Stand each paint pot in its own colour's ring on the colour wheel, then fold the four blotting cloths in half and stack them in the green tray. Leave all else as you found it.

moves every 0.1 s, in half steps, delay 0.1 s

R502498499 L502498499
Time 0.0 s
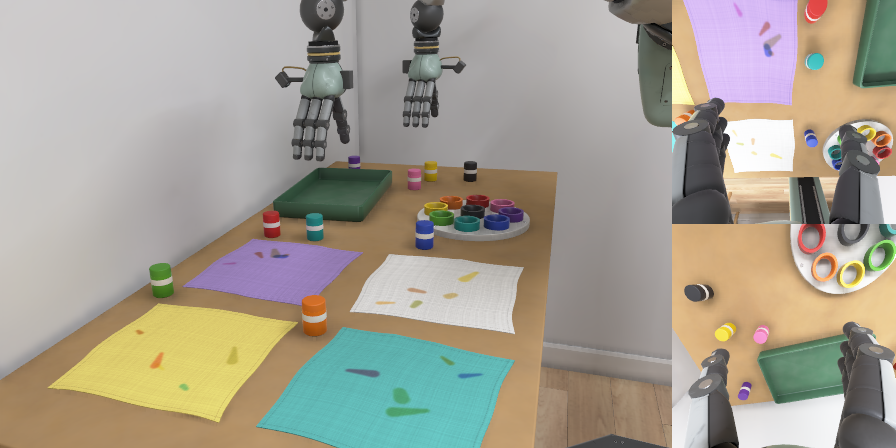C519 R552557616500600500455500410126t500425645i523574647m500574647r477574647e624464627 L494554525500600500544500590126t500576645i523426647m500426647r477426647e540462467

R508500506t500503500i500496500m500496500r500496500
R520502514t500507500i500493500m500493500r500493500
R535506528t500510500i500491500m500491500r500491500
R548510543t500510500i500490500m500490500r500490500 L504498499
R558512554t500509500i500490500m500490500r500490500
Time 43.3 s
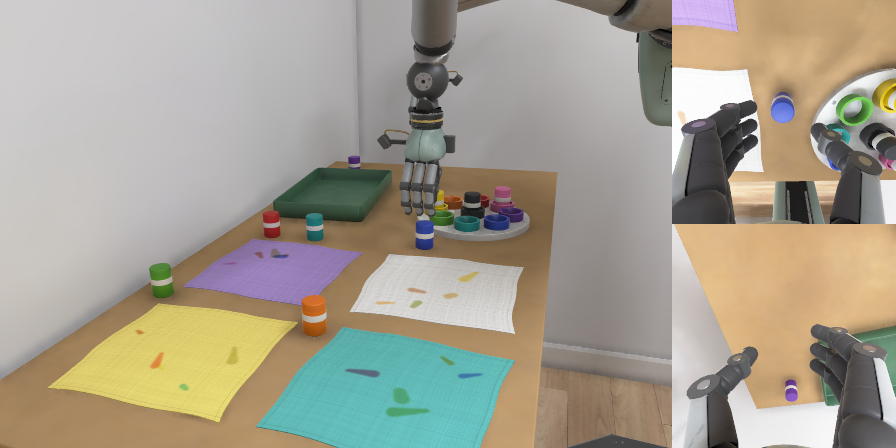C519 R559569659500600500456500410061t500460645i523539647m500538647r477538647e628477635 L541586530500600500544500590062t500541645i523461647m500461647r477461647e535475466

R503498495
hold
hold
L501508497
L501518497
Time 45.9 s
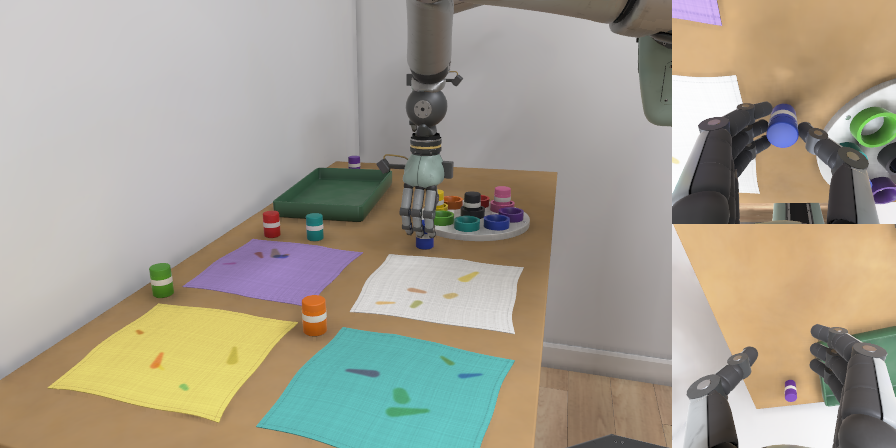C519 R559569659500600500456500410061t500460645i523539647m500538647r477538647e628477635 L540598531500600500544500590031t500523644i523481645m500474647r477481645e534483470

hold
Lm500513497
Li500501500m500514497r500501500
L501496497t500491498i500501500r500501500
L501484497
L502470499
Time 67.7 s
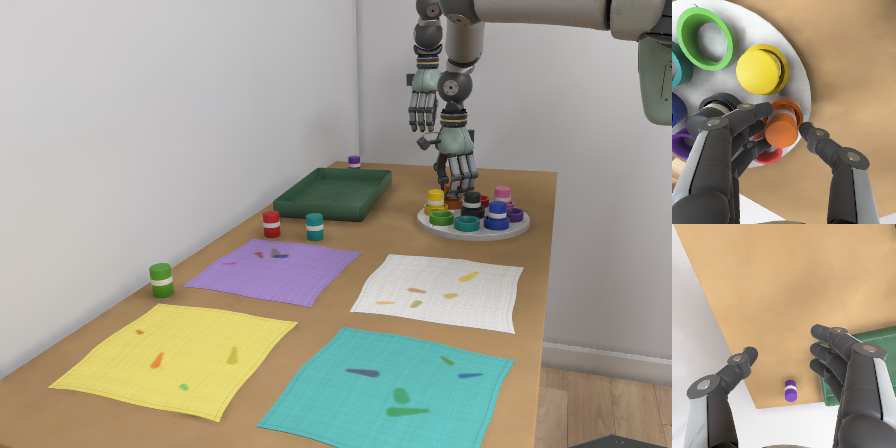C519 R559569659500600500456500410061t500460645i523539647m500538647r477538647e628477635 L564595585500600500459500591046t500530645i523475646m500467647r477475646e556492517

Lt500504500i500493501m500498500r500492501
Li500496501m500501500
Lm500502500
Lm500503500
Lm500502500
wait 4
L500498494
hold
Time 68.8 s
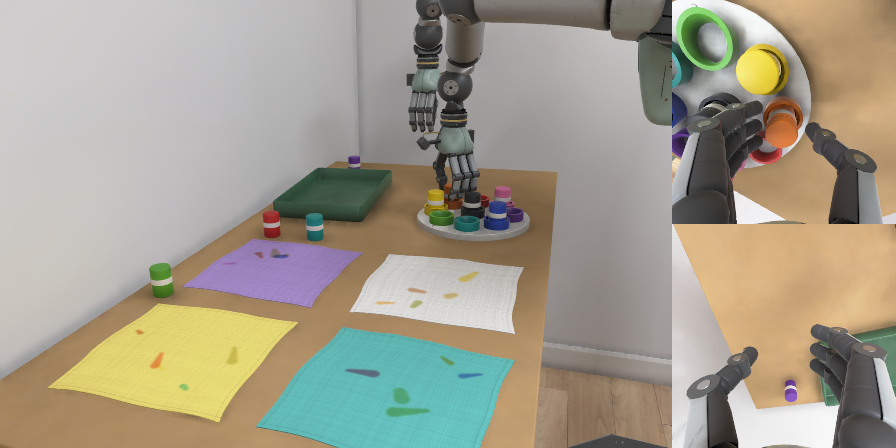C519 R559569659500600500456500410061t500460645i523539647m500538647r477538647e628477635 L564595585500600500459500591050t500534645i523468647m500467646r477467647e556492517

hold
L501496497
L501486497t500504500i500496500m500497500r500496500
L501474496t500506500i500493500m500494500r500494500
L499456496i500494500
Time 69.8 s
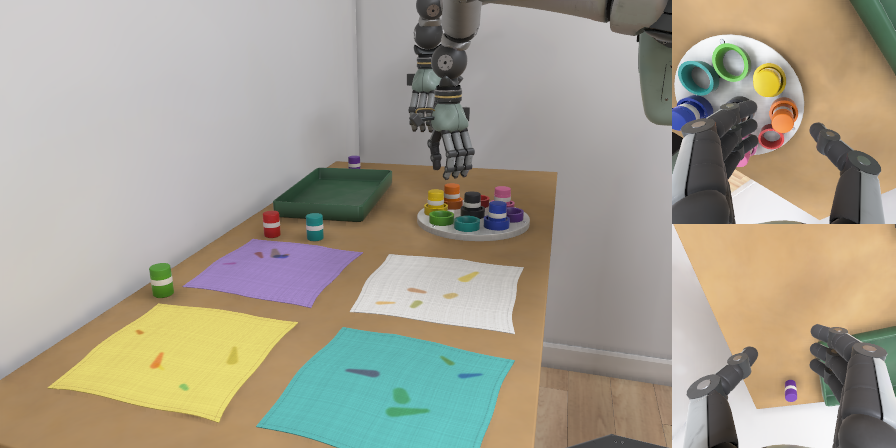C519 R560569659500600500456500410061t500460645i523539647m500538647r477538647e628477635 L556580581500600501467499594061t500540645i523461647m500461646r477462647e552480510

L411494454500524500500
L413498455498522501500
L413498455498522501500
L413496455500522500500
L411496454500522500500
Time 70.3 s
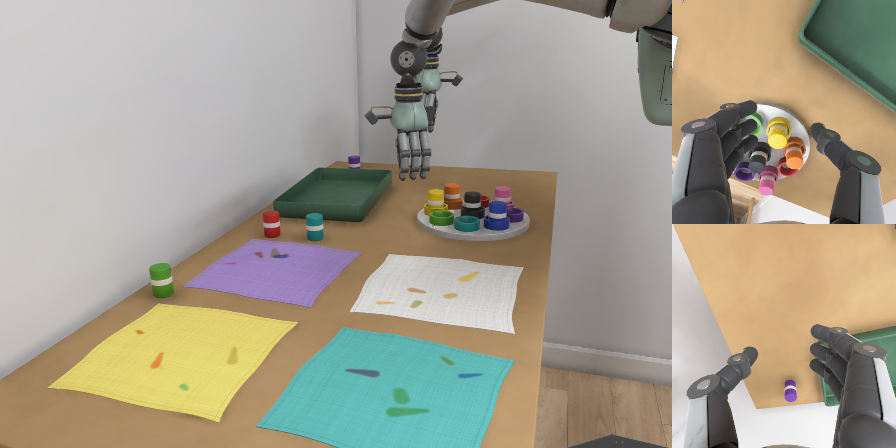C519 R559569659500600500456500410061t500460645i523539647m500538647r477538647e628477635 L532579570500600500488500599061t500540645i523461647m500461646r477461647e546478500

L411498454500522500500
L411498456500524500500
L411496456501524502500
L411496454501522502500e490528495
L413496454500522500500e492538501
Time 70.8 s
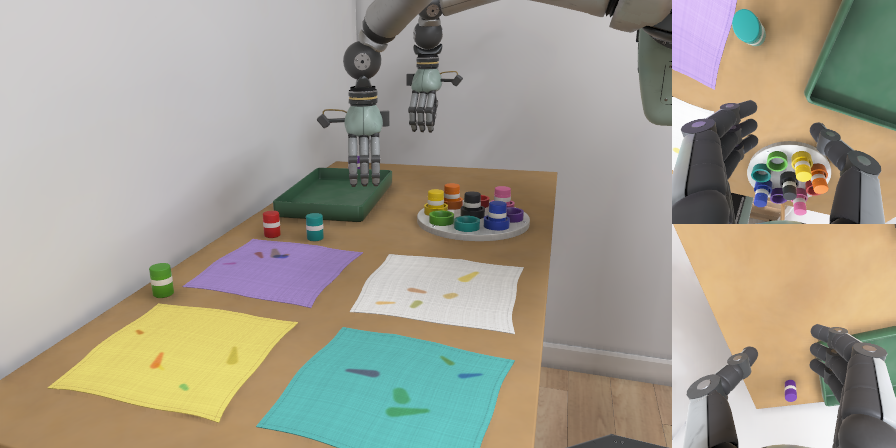C519 R559569659500600500456500410061t500460645i523539647m500538647r477538647e628477635 L507578559500600500509500600062t500540645i523461647m500461646r477461647e543480496

L415500455500522500500e499544515
L421504459501520502500e503546522
L440518467501516502500e509546527
L461530477500512500500
L480532486
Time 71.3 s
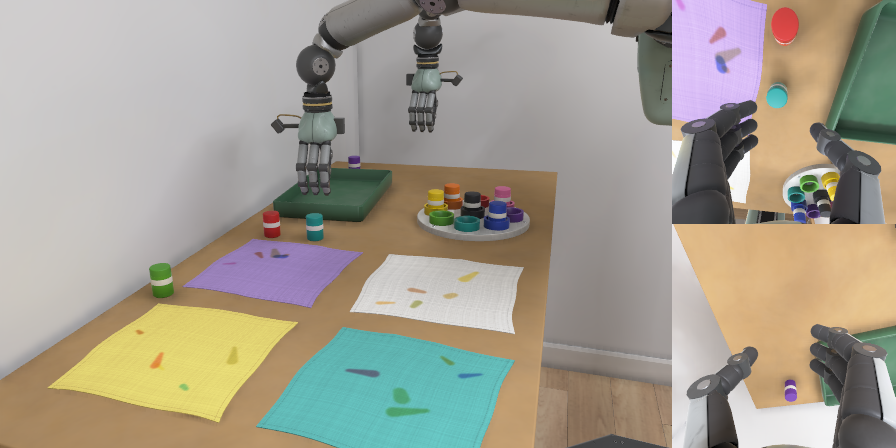C519 R559569659500600501456500410061t500460645i523539647m500538647r477538647e628477635 L487581549500600500526500596062t500540645i523461647m500461646r477461647e543490499

L496526493501502502500
L503514495
hold
L504500494
hold
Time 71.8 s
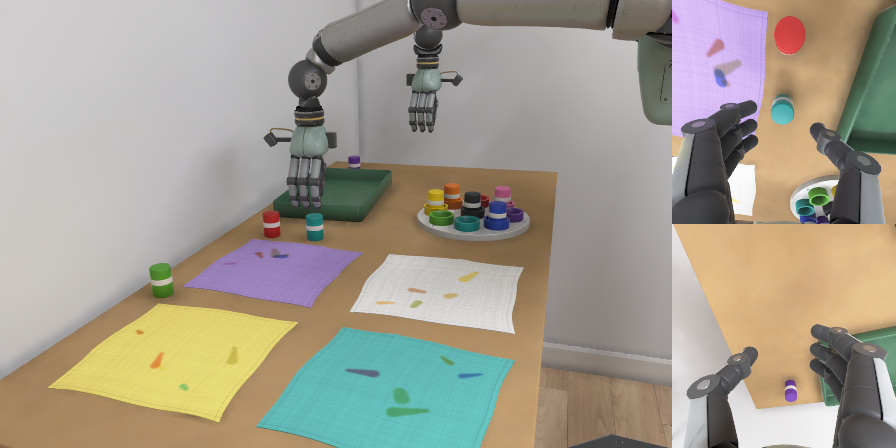C519 R559569659500600500456500410061t500460645i523539647m500538647r477538647e628477635 L485586548500600500528500596062t500540645i523461647m500461646r477461647e543493500

L503500495
L503508495
L504518494
L504526494
L503530495
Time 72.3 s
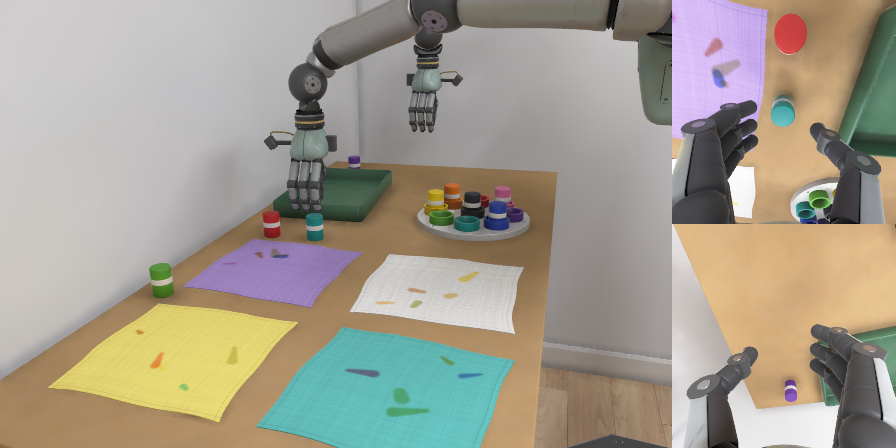C519 R559569659500600500456500410061t500460645i523539647m500538647r477538647e628477635 L485589548500600500528500596062t500540645i523461647m500461646r477461647e543495500

L503534497
L503532497
L505528496
L505520496
L504510494
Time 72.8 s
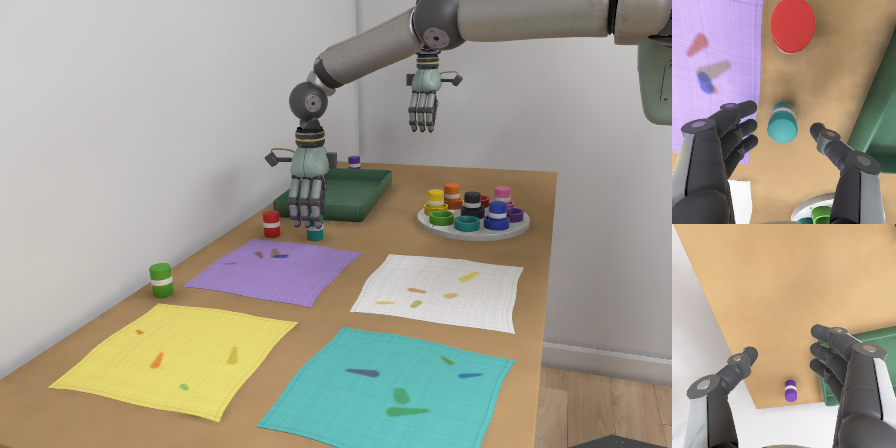C519 R559569659500600500456500410061t500460645i523539647m500538647r477538647e628477635 L485597548500600500528500596062t500540645i523461647m500461646r477461647e545502503

hold
L504498494
hold
Lt500498500i500502500m500502500r500502500
L505498496t500495500i500505500m500505500r500505500
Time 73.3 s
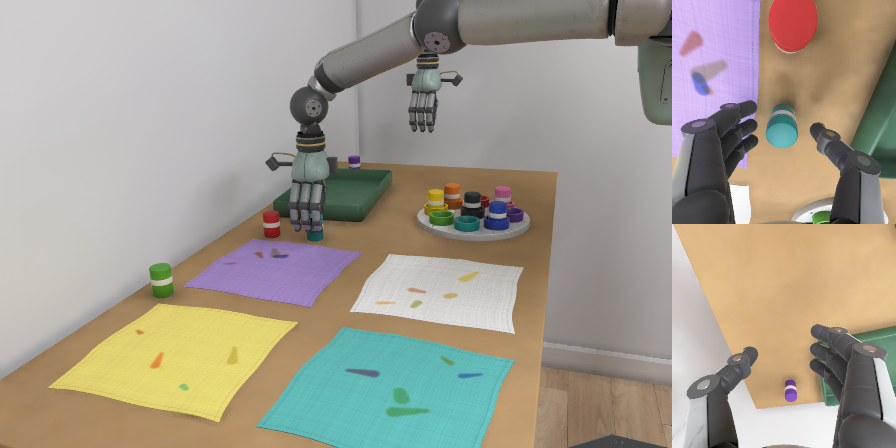C519 R559569659500600500456500410061t500460645i523539647m500538647r477538647e628477635 L485598548500600500528500596061t500540645i523461647m500461646r477461647e545502502

Lt500491500i500509500m500509500r500509500
L507498496t500489500i500511500m500511500r500511500
Lt500488500i500511500m500511500r500511500
Lt500488500i500511500m500511500r500511500
Lt500497499i500502500m500502500r500502500
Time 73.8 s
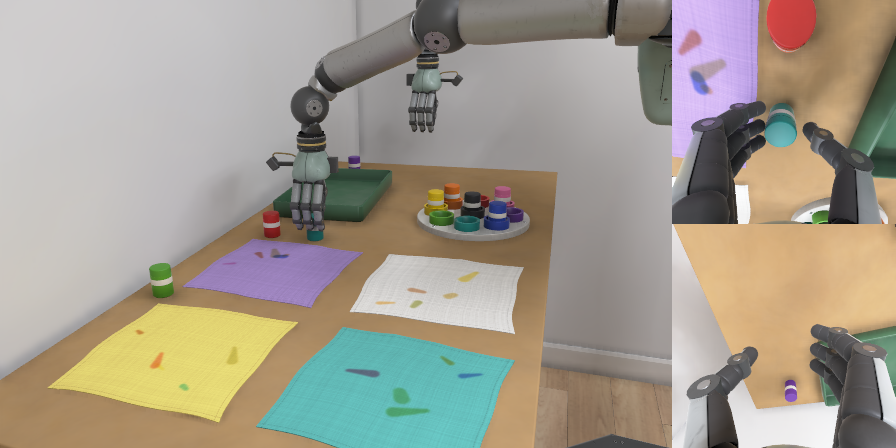C519 R559569659500600500456500410061t500460645i523539647m500538647r477538647e628477635 L485598548500600500528500596037t500528645i523474647m500474647r477474647e544502502

Lt500493498i500504499m500503499r500503499
Lt500489496i500505498m500506498r500504498
Lt500488496i500506498m500508498r500506498
Lt500489497i500505499m500510498r500505499
Lm500512498
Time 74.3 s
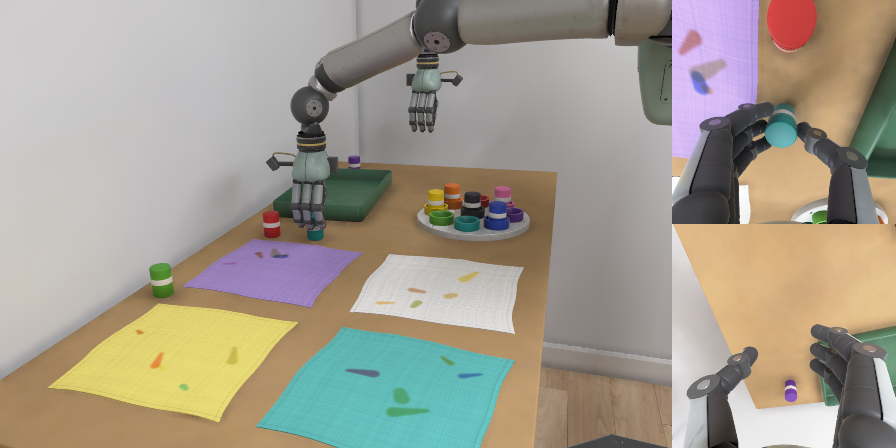C519 R559569659500600500456500410061t500460645i523539647m500538647r477538647e628477635 L485598548500600500528500596031t500522644i523482645m500473647r477481645e544502502

Li500502500m500513497r500503500
Li500502500m500515496
Lr500502500
hold
hold
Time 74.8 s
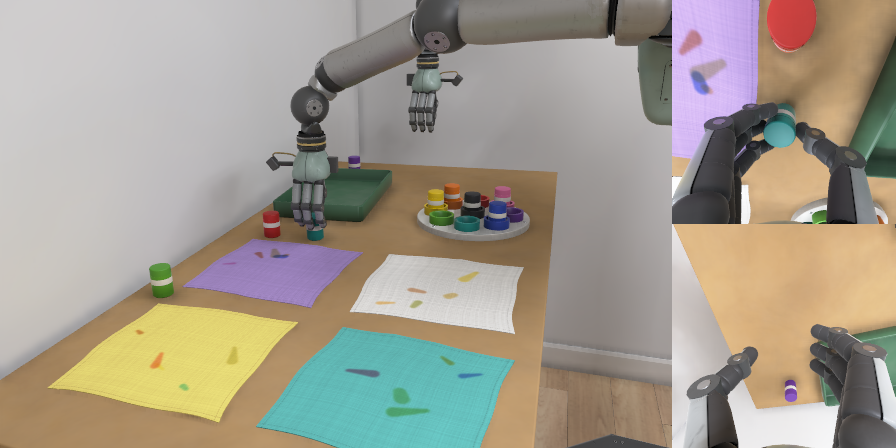C519 R559569659500600500456500410061t500460645i523539647m500538647r477538647e628477635 L485598548500600500528500596031t500521644i523485645m500473647r477485645e545502502

L506498494
hold
L506498492
hold
hold
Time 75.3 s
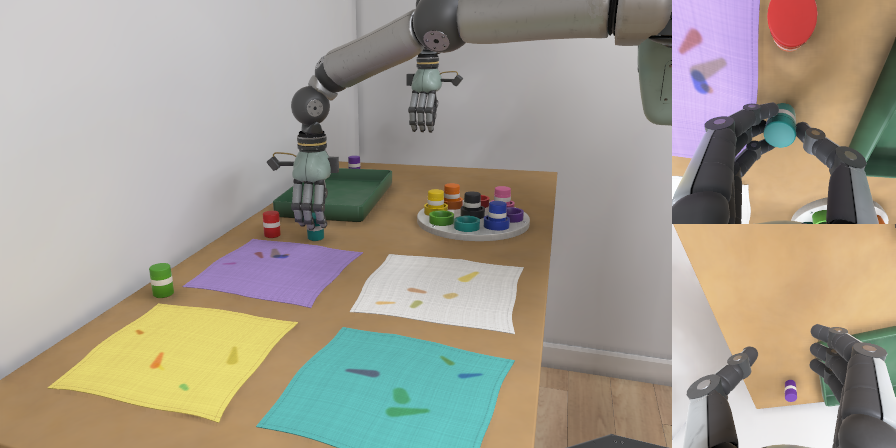C519 R559569659500600500456500410061t500460645i523539647m500538647r477538647e628477635 L485598548500600500528500596031t500521644i523485645m500473647r477485645e544501501

hold
L505490496
L505478496
L503462495
L504450494
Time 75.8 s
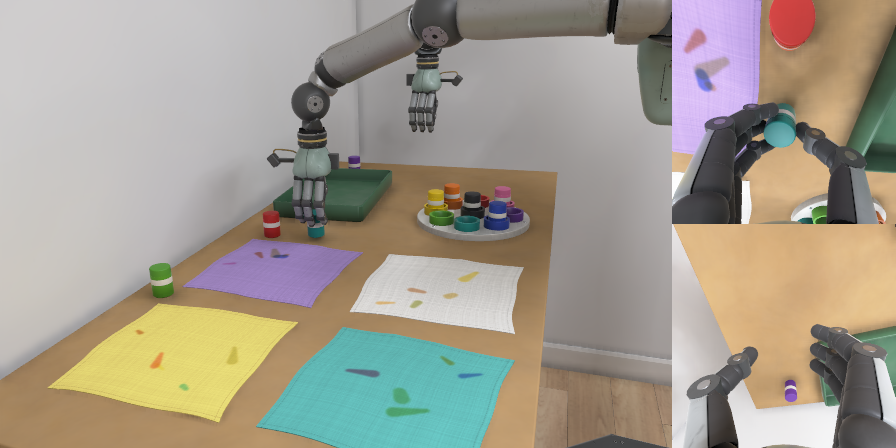C519 R559569659500600500456500410061t500460645i523539647m500538647r477538647e628477635 L486594548500600500528500596031t500521644i523485645m500473647r477485645e543498500

L515440495e495472491
L530438494
L554454492
L575472491
L587486494
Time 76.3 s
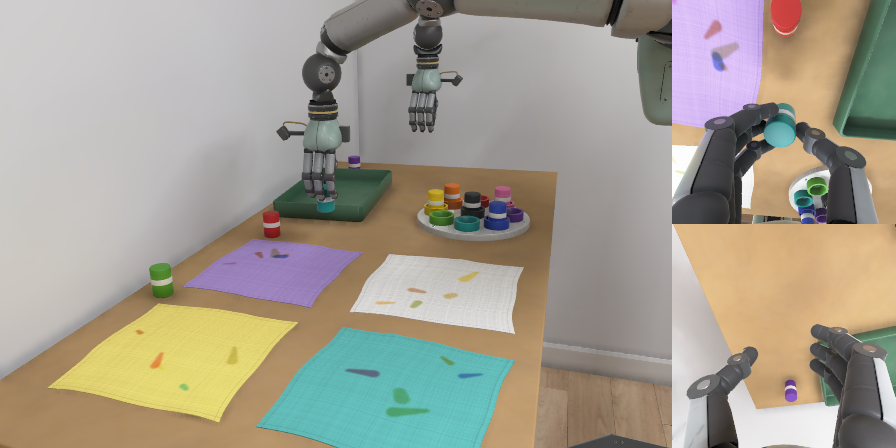C519 R559569659500600500456500410061t500460645i523539647m500538647r477538647e628477635 L496582548499600500528500596031t500521644i523485645m500473647r477485645e539486489

L590492497
L590498497e494486475
L587500496e497488484
L587500496
L587498496
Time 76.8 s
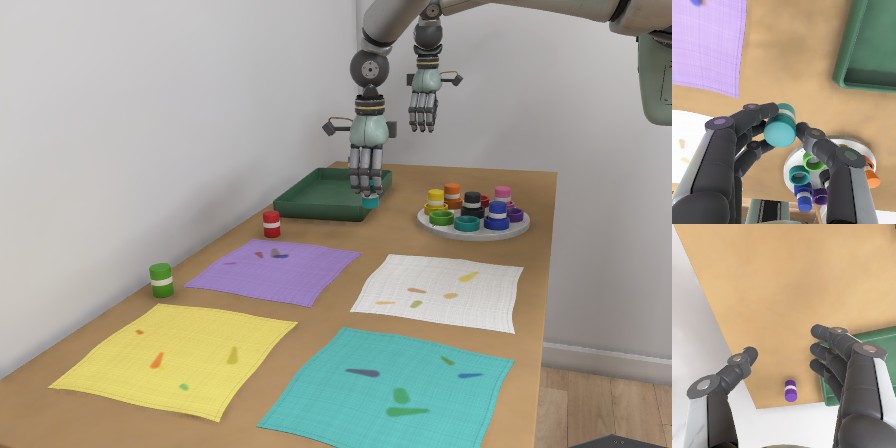C519 R560569659500600500456500410061t500460645i523539647m500538647r477538647e628477635 L519581547499600500528500596031t500521644i523485645m500473647r477485645e536481480

L585498495t500492498i500501500m500516496
L585498495
L587498496
L587498496
L587498496
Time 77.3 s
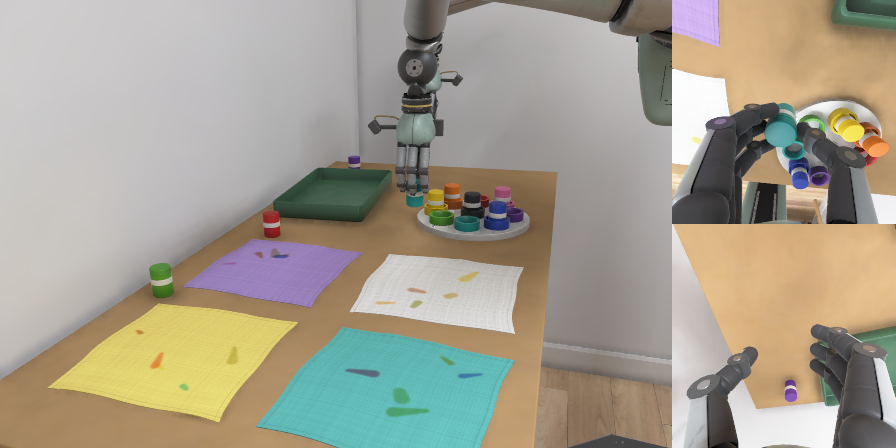C519 R559569659500600500456500410061t500460645i523539647m500538647r477538647e628477635 L542581547499600500528500596031t500522644i523486645m500474647r477485645e536481478

L585500496
L583502497
L577506495
L560516497m500514496e506508523
L541524497
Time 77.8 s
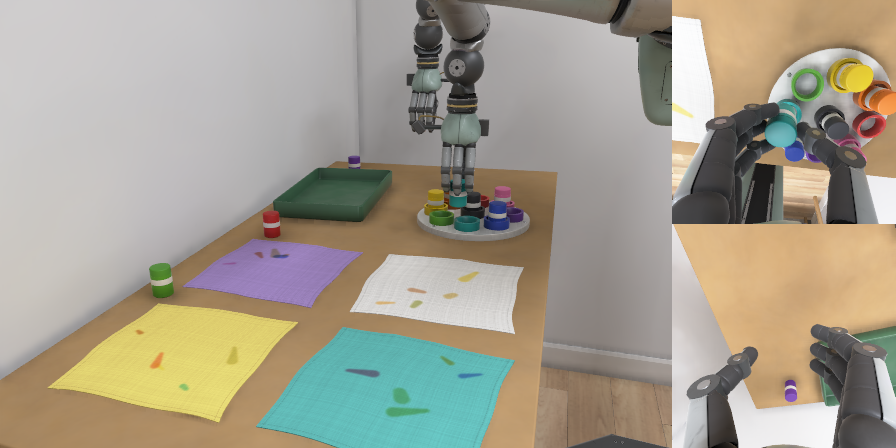C519 R560569659500600500456500410061t500460645i523539647m500538647r477538647e628477635 L563583546499600500528500596031t500522644i523486645m500474647r477485645e537483484

L522526497
L506522498t500492498
L501512497
hold
L501498497
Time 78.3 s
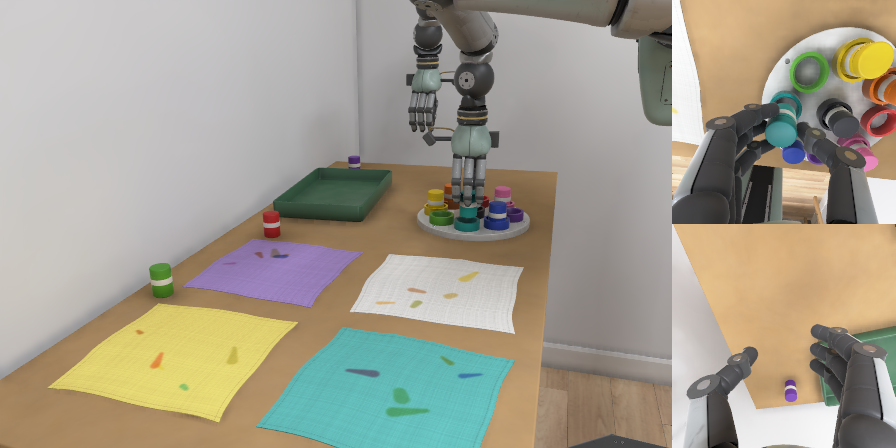C519 R559569659500600500456500410061t500460645i523539647m500538647r477538647e628477635 L565588546500600500528500596031t500522645i523486645m500474647r477485645e537486486

hold
Li500499500
Lt500492498
L499498498
L497498499
L498498501
hold
L501498497
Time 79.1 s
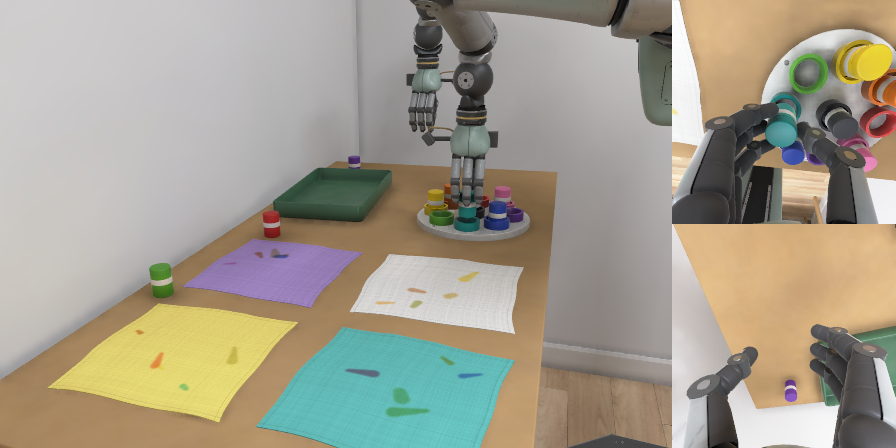C519 R559569659500600500456500410061t500460645i523539647m500538647r477538647e628477635 L565588547500600500528500596031t500522645i523485645m500474647r477485645e537486486

hold
L501500497
L502504499t500493498m500513496r500499500
L502508499
L502510499
L502510499t500492498
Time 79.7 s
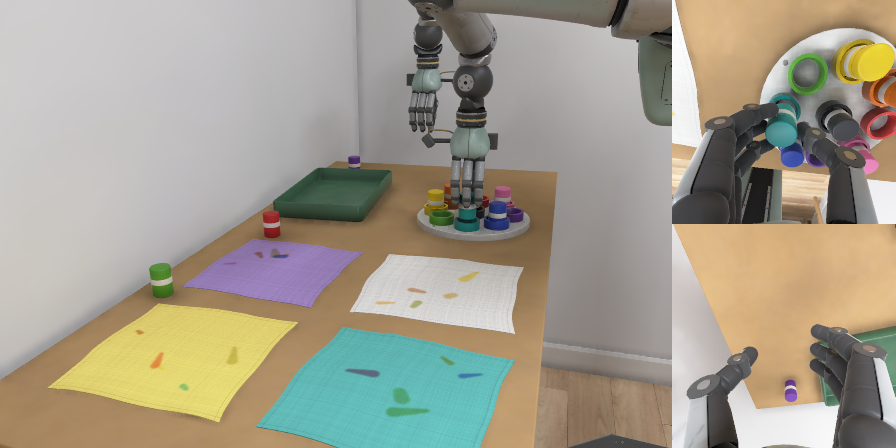C519 R559569659500600500456500410061t500460645i523539647m500538647r477538647e628477635 L565590547500600500528500596031t500523645i523485645m500474647r477484645e537487486

L501510497
L501510497m500514496r500501500
L501510497
L501510497
L501510497m500513496
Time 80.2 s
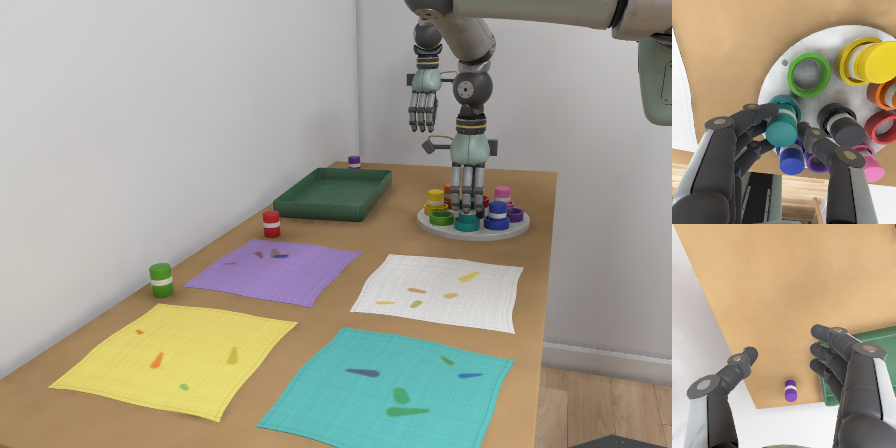C519 R559569659500600500456500410061t500460645i523539647m500538647r477538647e628477635 L565593547500600500528500596031t500523645i523485645m500474647r477485645e537489487

L501510497
L501508497t500492498m500513497
L501508497r500499501
L501510497t500493498
L501498497m500511497
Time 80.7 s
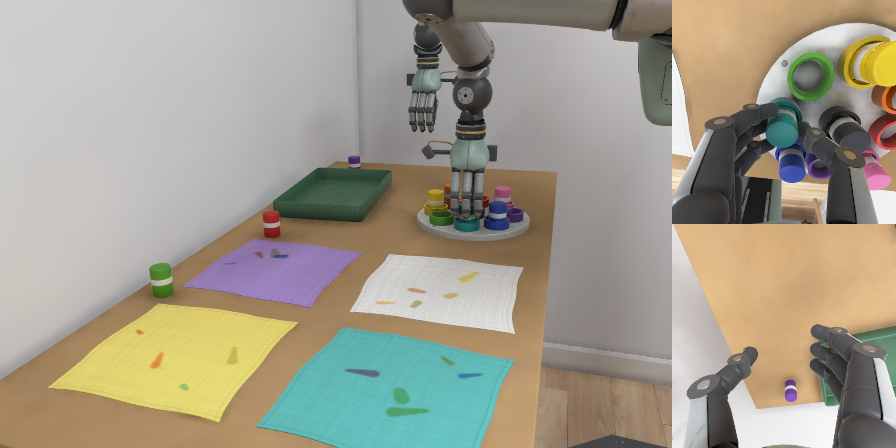C519 R560569659500600500456500410061t500460645i523539647m500538647r477538647e628477635 L565595547500600500528500596031t500523645i523485645m500475647r477484646e537490488

hold
hold
hold
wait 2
Lt500494499m500509498
Lt500498499m500504499
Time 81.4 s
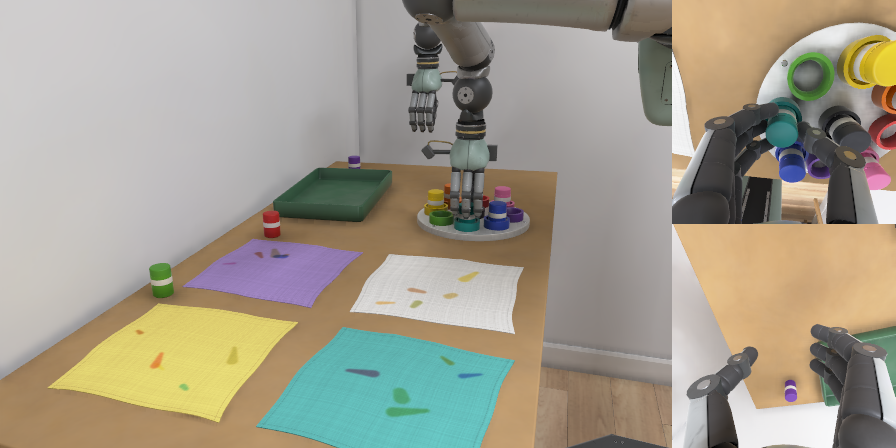C519 R560569659500600500456500410061t500460645i523539647m500538647r477538647e628477635 L565595547500600500528500596031t500523645i523485645m500474647r477484646e537490488

L501498496t500500499m500499500
Lt500501500i500499500r500499500
Li500498500m500499500r500498500
Lt500501500i500498500m500499500
Lt500503500i500497500m500497500r500497500
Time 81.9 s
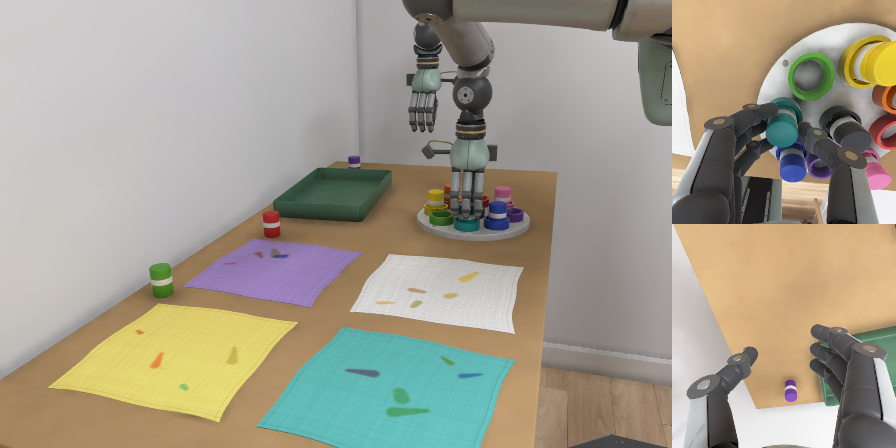C519 R559569659500600500456500410061t500460645i523539647m500538647r477538647e628477635 L565595547500600500528500596035t500525645i523484645m500473647r477483646e537490487

Lt500507500i500491501m500494500r500492501
Lt500509500i500487502m500492500r500487501
Li500487501r500487500
hold
Lm500499500r500496500
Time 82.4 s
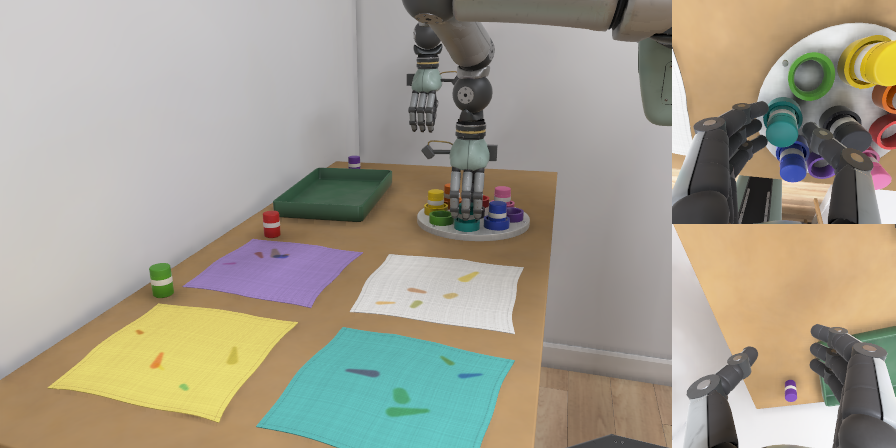C519 R559569659500600500456500410061t500460645i523539647m500538647r477538647e628477635 L565595547500600500528500596050t500533645i523470646m500465647r477470647e537490487

Li500498500m500501499
Lm500502499
Lm500502500
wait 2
L501484497t500503499i500497500m500498500r500497500
L501466497t500506499i500493500m500494500r500494500
